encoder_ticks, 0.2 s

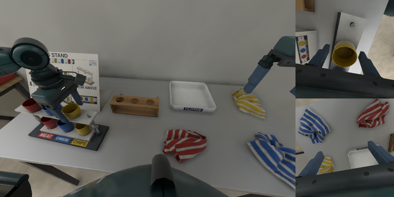R joints -16 129 32 111 -52 87 -144, 375 -300 295, 0 0 -100, 0 100 0, 110. L joints 108 76 -99 125 98 -94 134, 354 313 165, 1 0 -100, -100 9 -1, 73. Torso joints 394. Base. Head 6 43. Camera 112 8 477, 73 7 -68, 10 -100 0
1862,3513,2415,3306,1460,3032,410,110,3281,2911,920,3467,3167,974,3571,73,394,0,0,2048,2112,2537

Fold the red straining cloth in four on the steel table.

1862,3513,2415,3306,1460,3032,410,110,3284,2910,923,3466,3171,970,3571,73,394,0,0,2048,2112,2537
